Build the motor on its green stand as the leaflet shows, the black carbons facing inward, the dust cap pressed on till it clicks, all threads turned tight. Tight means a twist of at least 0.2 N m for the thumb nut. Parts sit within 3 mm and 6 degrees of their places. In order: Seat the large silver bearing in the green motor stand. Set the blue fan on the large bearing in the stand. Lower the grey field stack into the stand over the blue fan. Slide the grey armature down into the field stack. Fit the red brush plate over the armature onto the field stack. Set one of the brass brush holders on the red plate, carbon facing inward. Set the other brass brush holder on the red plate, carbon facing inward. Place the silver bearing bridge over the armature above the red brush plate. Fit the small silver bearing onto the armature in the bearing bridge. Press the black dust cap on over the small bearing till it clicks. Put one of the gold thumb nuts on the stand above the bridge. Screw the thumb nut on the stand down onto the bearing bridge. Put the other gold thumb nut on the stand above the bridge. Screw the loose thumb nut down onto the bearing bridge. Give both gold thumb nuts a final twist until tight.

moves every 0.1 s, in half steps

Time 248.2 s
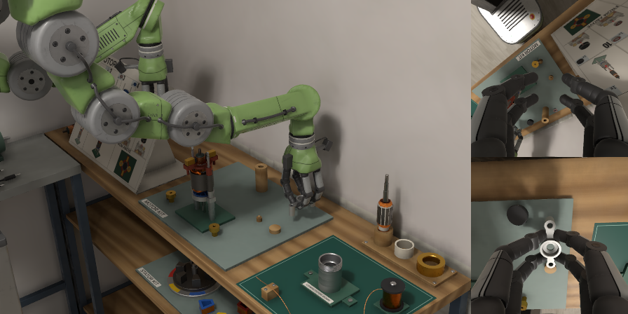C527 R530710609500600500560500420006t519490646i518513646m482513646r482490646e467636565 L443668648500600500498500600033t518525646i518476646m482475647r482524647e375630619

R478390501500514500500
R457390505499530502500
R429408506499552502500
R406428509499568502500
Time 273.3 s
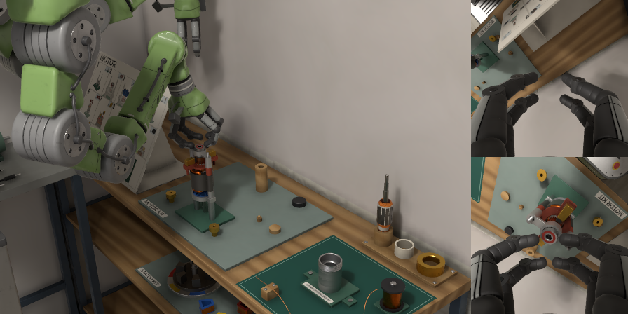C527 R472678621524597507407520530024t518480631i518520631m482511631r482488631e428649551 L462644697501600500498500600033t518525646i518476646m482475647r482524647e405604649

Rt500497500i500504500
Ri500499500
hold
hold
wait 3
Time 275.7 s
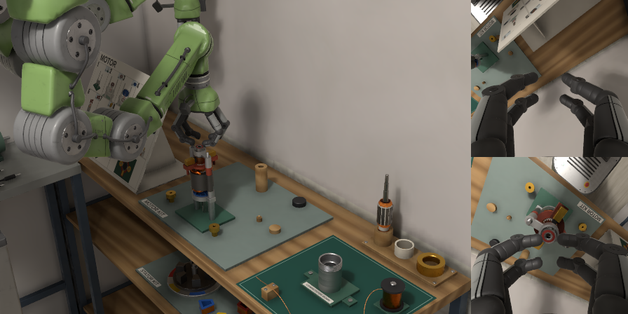C527 R471678620500600500405500530017t518484631i518517631m482517631r482482631e434640557 L462645697500600500498500600033t518525646i518476646m482475647r482524647e405604649

R498504496i500495500r500505500
R499510497t500502500m500496500e501502498
R499514497t500498500i500499500m500499500r500501500e501502498
R499518497t500502498i500495497m500495497r500505497e501504498
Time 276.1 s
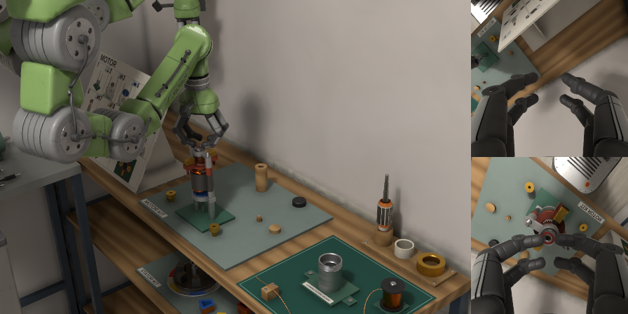C527 R471679620501600500405501530013t518486629i518514631m482513631r482486631e434640557 L462644697501600500498500600033t518525646i518476646m482475647r482524647e405603649

R499522497t500501499m500495497e499508497
R498522499t500502500i500494498e499508497
R497526498e499510495
R498530496m500499500e499514495
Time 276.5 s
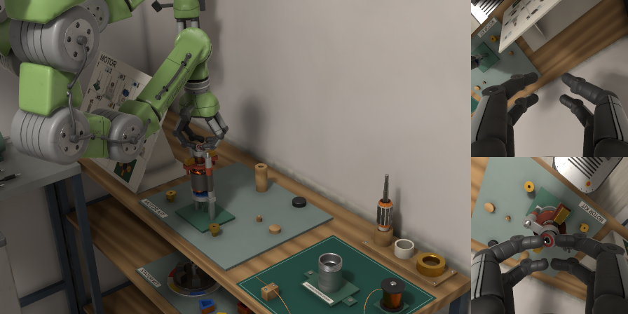C527 R472681620501600500405501530012t518485626i518514628m482509628r482491628e434640557 L462644696501600500498500600033t518525646i518476646m482475647r482524647e405604649

R498530496e497514493
R498526496
R498514496
R498500496
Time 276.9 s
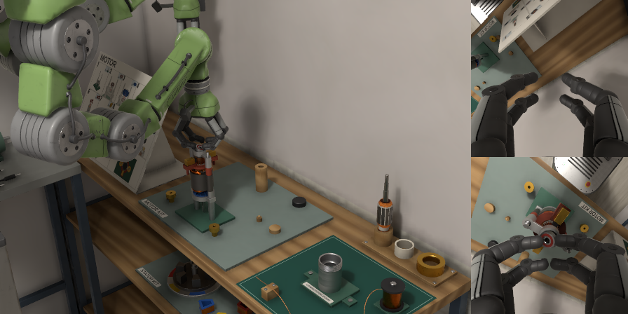C527 R471681620501600500405501530012t518485627i518514628m482508628r482491628e434640557 L462644697501600500498500600033t518525646i518476646m482475647r482524647e405604650

R498488496
R498480496
R498482496t500503500i500494498m500499500r500502500
R498488496t500500502i500501501m500504503r500497503
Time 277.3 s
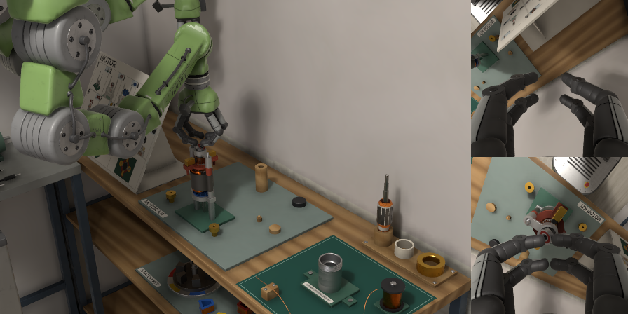C527 R471678620500600500405501530005t518488629i518509629m482508628r482491628e433638556 L462644697501600500498500600033t518525646i518476646m482475647r482524647e405604649

hold
Rm500504502
hold
hold
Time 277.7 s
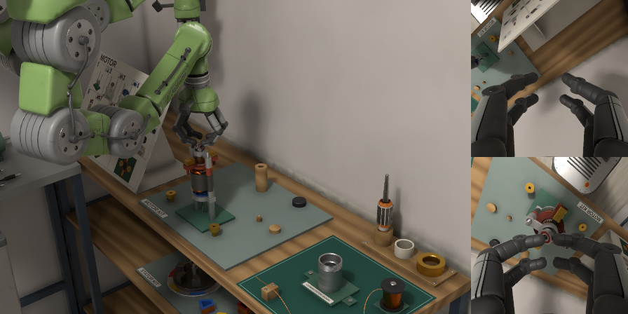C527 R471678620500600500405500530009t518487631i518512631m482512631r482488631e433638556 L462644697501600500498500600033t518525646i518476646m482475647r482524647e405604649

hold
R493498500
R487496502
R486498503e499492502
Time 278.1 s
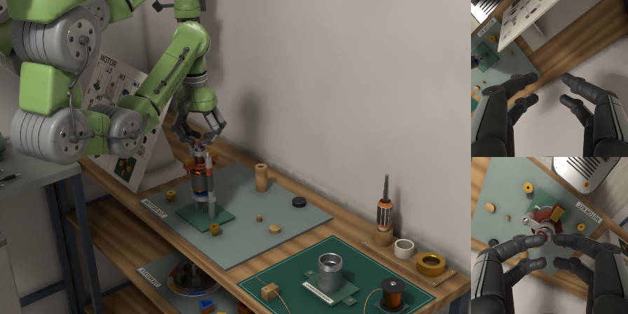C527 R470677621501600500405501530009t518487631i518512631m482512631r482488631e433638557 L462644697501600500498500600033t518525646i518476646m482475647r482524647e405604649

R489500503
R493502500
R494504499
R494504499
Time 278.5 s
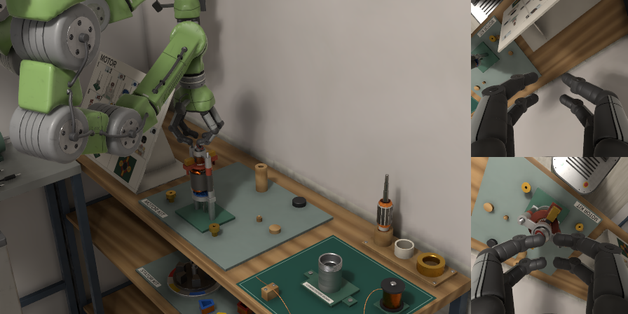C527 R469678621501600500405501530009t518487630i518512631m482512631r482488631e433637556 L462644697501600500498500600033t518525646i518476646m482475647r482524647e405603649

R494504499501500503500
R493506500t500501501
R493508500
R494506499500500500500
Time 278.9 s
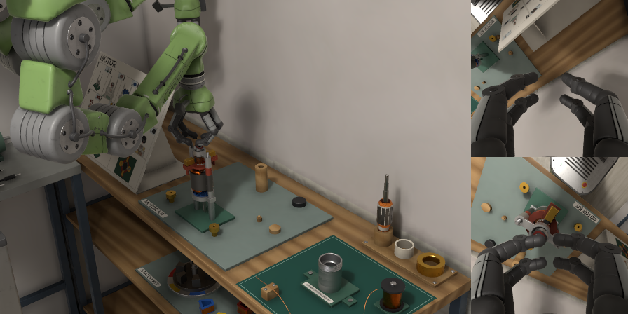C527 R468678621500600500405500530008t518488630i518512631m482512631r482488631e433637556 L462644697501600500498500600033t518525646i518476646m482475647r482524647e405603649

Rt500500502
hold
hold
R502498497t500497502i500503500m500503500r500497500
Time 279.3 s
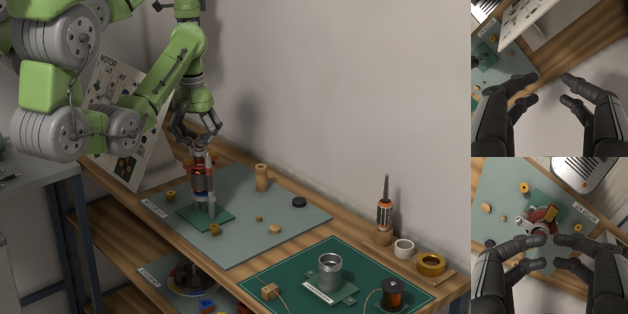C527 R468678621500600500405500530008t518488630i518512631m482512631r482488631e432637556 L462644697501600500498500600033t518525646i518476646m482475647r482524647e405603649

R508494495t500490502i500508500m500508500r500492500
R513492494t500489502i500507500
R516494493t500493500
R511496493t500499499
